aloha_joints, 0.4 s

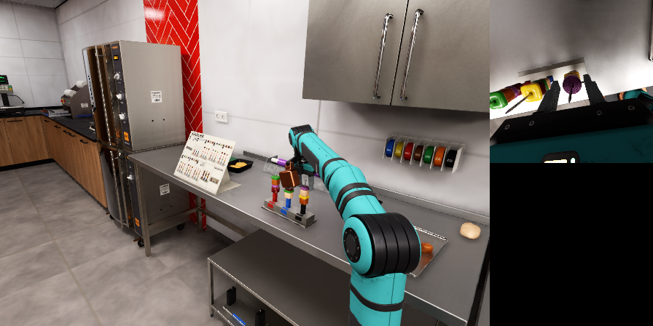R joints -63 3 81 -11 88 -127, 392 558 168, 24 4 -97, 17 -99 0, 46. Base. Camera -396 -180 602, 52 80 -31, 84 -55 1
[-1.103, 0.047, 1.412, -0.196, 1.535, -2.218, 0.41, 0.000, 0.000, 0.000]

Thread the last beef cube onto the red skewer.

[-1.135, 0.002, 1.436, -0.209, 1.554, -2.190, 0.41, 0.000, 0.000, 0.000]
